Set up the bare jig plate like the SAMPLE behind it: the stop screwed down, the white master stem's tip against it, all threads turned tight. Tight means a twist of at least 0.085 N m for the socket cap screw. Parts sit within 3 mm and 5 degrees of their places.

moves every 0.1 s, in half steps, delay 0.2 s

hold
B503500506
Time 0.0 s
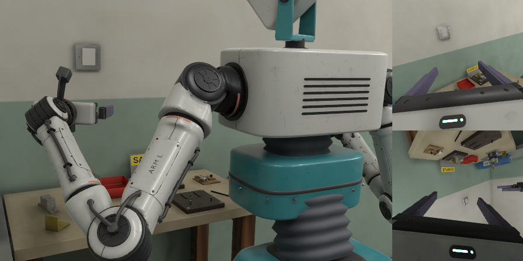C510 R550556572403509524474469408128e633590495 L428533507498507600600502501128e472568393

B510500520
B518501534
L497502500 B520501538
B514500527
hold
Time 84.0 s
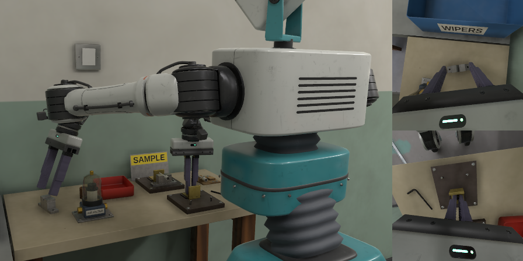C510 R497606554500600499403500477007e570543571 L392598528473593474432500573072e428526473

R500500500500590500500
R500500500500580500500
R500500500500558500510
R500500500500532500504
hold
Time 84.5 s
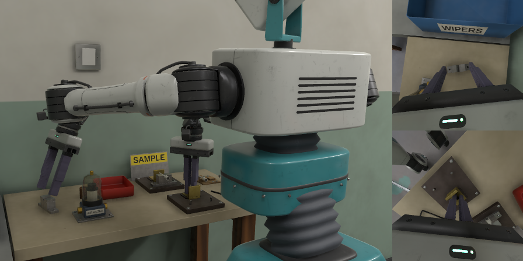C510 R497606554500600500408500540008e570546570 L392598528473593474432500573072e428526473

hold
hold
hold
hold
R500500500500478500500 L500504500
R500500500500454500500 L500510500
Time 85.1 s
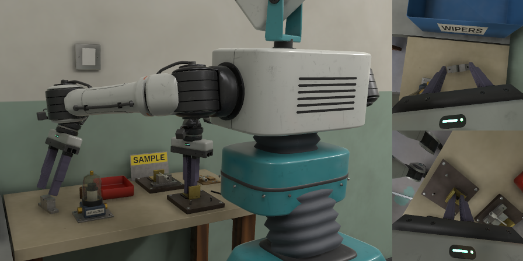C510 R497606554500600500415500553012e570547570 L392598528473593474432500573072e428526473

R500500500500428500500 L498520501
R500500500500408500500 L498526501
R500500500500400500500 L500526500
R500498500501402502500 L500524500501500502465
R500500500500420500500 L500518500
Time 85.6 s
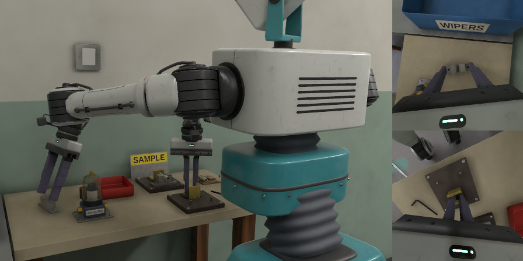C510 R497606554500600500400500494012e570544571 L392603528473593474431500573072e428528473

R500500500500442500500 L500512500
R500500500500470500500
R500500500500490500500
hold
hold
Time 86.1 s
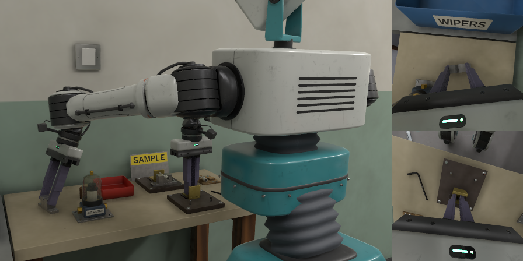C510 R497606554500600500418500442012e570540572 L392606528472593475431500573047e429530473

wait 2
R500486500 L501488504500502500500
R500472500 L505476506500506500500
R502462503 L516464518500512500500
R508458507501500502517e508488507 L531460529500518500500
R520458519504500505500 L549456543500528500500
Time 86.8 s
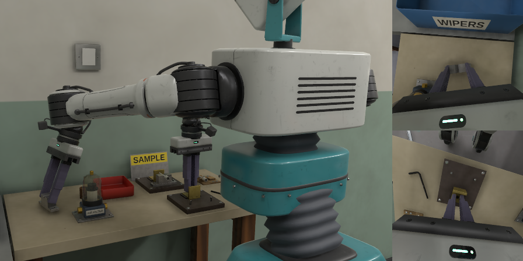C510 R497603554500600500419500442012e570539573 L393604529472593475433500574048e428529473

R533460535507500505500 L564452552500534500500
R549460553511500507500 L577452552500536500500
R563460567512502509500 L580452549500538500500
R570462572512502509500 L582456542499538498500
R571464574513500507500 L586458541499538498500
